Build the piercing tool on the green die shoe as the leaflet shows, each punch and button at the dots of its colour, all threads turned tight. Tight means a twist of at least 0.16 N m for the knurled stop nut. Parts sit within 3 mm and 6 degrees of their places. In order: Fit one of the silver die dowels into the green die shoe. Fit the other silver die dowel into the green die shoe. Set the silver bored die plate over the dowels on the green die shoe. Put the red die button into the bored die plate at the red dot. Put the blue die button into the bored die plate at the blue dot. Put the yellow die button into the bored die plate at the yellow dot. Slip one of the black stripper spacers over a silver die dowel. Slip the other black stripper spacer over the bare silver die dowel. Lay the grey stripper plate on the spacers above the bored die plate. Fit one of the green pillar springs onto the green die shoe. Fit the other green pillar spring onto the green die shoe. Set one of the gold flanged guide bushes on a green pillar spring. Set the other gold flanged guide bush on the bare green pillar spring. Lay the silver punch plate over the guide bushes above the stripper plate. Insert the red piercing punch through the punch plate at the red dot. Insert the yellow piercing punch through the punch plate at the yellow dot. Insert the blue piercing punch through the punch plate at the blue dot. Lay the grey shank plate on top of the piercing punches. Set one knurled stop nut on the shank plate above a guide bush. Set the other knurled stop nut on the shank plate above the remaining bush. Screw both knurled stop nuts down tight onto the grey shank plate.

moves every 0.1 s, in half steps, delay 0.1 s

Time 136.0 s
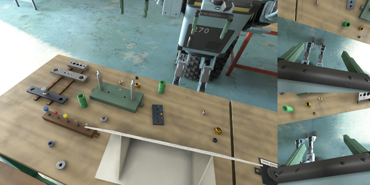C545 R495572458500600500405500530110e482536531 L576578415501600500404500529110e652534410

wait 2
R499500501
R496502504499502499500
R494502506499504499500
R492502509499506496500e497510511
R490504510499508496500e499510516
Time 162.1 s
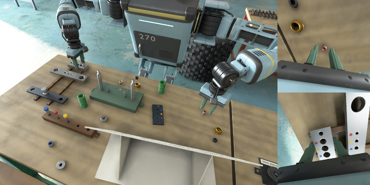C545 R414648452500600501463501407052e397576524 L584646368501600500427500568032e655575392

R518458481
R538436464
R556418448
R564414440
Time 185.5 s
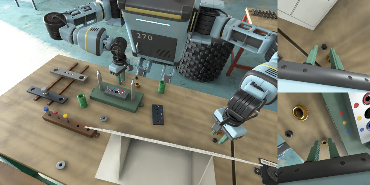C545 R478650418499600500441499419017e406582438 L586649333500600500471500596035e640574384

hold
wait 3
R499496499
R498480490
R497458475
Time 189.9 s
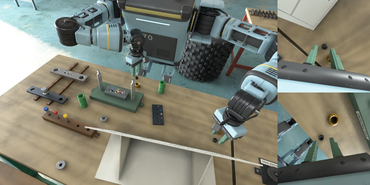C545 R500647431498600500431499427035e425582421 L586649333500600500471500596035e640574384

hold
hold
hold
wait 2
R500500497
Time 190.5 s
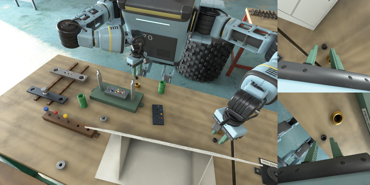C545 R500648431498600500431498427035e426583421 L586649333500600500471500596035e640574384

hold
hold
hold
R501514499
R501526496
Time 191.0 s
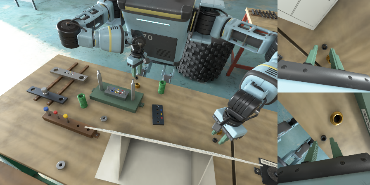C545 R500648431498600500431498427035e426584421 L586649333500600500471500596035e640574384

R503528497
R501524499
R500516500
hold
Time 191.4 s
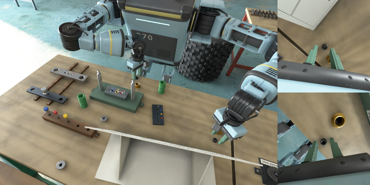C545 R500654430498600500431498427035e426587422 L586649333500600500470500596035e640574384

R500500500
R500500500501500499475
hold
hold
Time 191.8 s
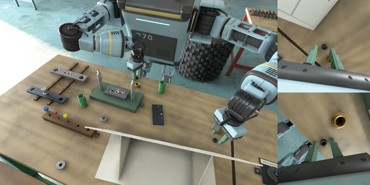C545 R500654430498600500431499427022e426587422 L586649333500600500471500596035e640574384

hold
R499496499
R491482492
R480468480
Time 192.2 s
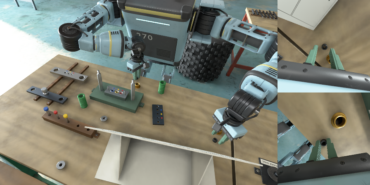C545 R500652429499600500431499427018e425586422 L586649333500600500471500596035e640574384

R461456462499500501500e461454520
R443448441499502501500e444444535
R431446430
R428450427
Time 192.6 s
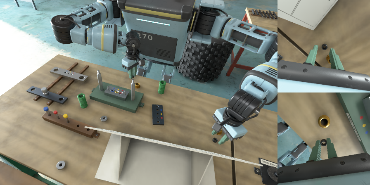C545 R490643420498600500431499428018e414576429 L586649333500600500471500596035e640574384

R425456425
R424464423
R424470423
R428480427499500501500e478486526
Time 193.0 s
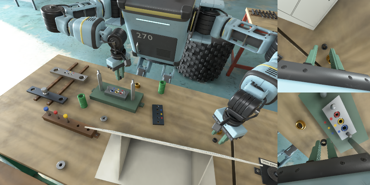C545 R474634405499600501431500428018e405571438 L586649333500600500470500596035e640574384

R448496447e490490513
R470512471e494502506
R487512487
hold
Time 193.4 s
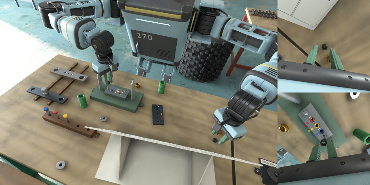C545 R464634395499600501431500428018e403571440 L586649333500600501471500596035e640575384

hold
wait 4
R501500501
hold
hold
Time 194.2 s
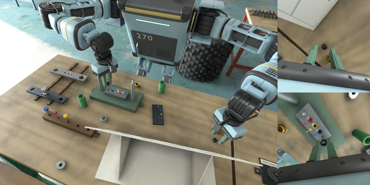C545 R464634395499600500431499428018e403571440 L586649333500600500470500596035e640575384

hold
R501504499
R503508500
R501510501
R500510500
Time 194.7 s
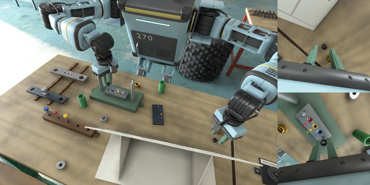C545 R464635395498600500431499428018e404572440 L586649333500600500471500596035e640575384

R500512500
R500514500
R500518500
R500522500
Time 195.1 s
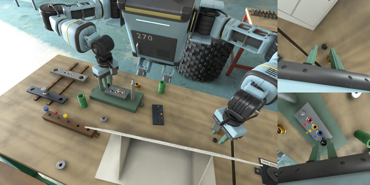C545 R464638395498600500431499428018e404573440 L586649333500600500471500596035e640575384

R500524500
R500522500
R500514500
hold
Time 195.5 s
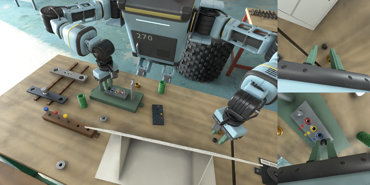C545 R464642395498600500431499428018e404576440 L586649333500600500471500596035e640575384

hold
R500502500500500500512 L500514503
L500526506
L501528504
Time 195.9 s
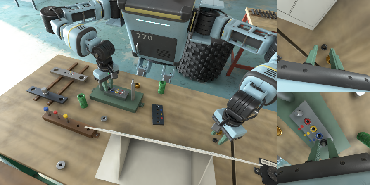C545 R464642395498600500431499428030e404576440 L586651333500600501470499596035e640576384

R500498500 L500524500
R499480499 L500516500
R496458493 L500504500500500500475
R485440472
